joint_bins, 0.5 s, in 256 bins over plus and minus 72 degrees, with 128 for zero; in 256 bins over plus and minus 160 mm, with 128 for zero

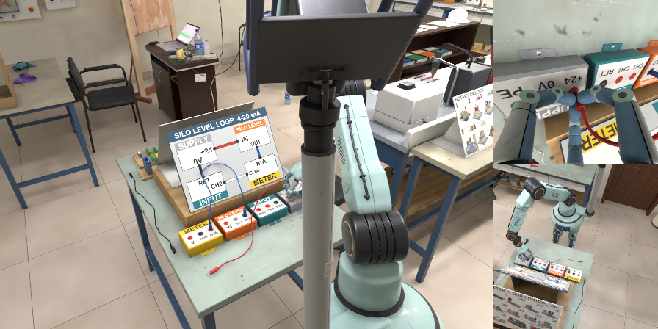R joints 29 42 99 45 43 -125, 487 -160 61, 20 37 -91, 46 78 42, 7, tips 0 -9 131, 11 5 132, -12 5 131. Torso joints 290. Base. Camera -372 534 907, 73 -42 -54, -52 -86 -2

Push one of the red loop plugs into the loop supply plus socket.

124 124 129 114 122 144 26 128 125 128 136 131 131 120 131 130 128 128 128 128
